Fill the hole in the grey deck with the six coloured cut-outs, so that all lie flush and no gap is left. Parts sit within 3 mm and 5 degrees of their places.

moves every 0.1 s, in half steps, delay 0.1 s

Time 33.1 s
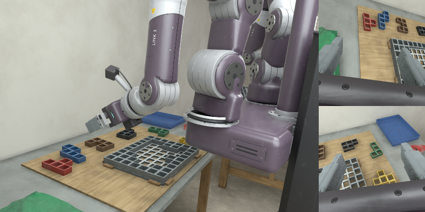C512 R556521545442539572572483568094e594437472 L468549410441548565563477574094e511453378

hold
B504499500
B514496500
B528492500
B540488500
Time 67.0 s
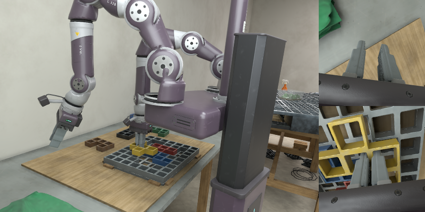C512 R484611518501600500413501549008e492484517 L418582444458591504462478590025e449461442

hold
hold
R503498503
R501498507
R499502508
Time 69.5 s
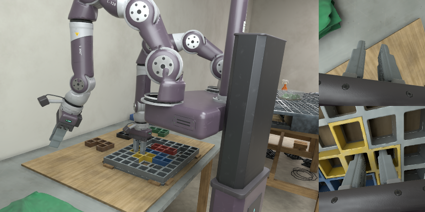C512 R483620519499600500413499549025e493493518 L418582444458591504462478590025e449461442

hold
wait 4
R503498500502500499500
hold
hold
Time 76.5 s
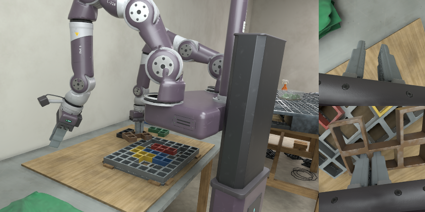C512 R483607552499600500422499438008e500482544 L418582444458591504462478590025e449461441

R570502506499444498500
R562508505499450498500
R544516505500466500500
R525520502500480500500
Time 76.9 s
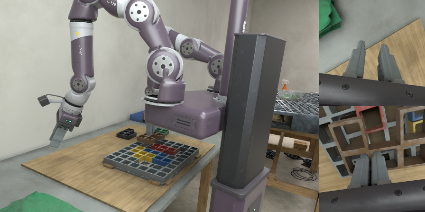C512 R495609553500600500446500416008e503482548 L418582444458591504462478590025e449461441

R513516500
hold
R503500500
Re506504495
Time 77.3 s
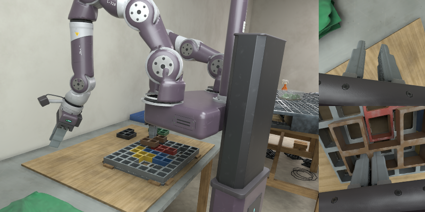C512 R497612554500600500451500413008e503485550 L418582444458591504462479590025e449461442

Re506504495
Re508500494
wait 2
R502500499
R500502500501500502500
R497506503503500503500
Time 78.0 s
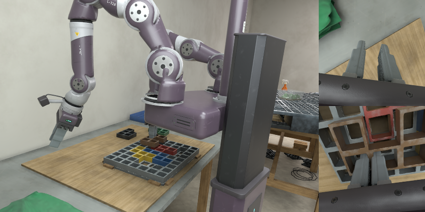C512 R497612554500600500451500413008e503485550 L418582444458591504462479590025e449461442

R498508501
R500508500
R502508499
R503510500
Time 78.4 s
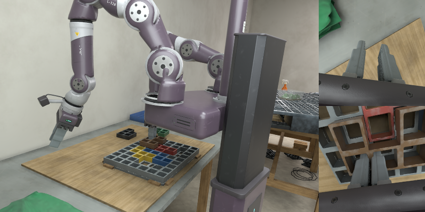C512 R496614554499600501451500413008e502487550 L418582444458591504462479590025e449461442

R503510500
R503510500
R502510499
R502510499
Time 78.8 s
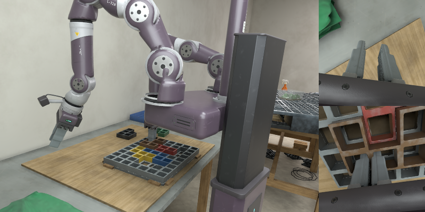C512 R496616554499600501451500413008e502489551 L418582444458591504462479590025e449461442

R503510500
R501510502
R501510502
R502508499
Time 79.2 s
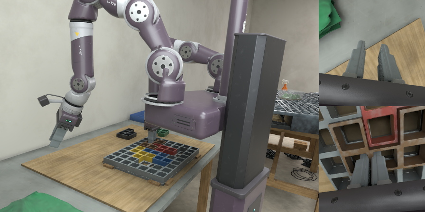C512 R496619554499600501451500413008e501491551 L418582444458591504462479590025e449461442

R502504499
hold
R503500500
hold
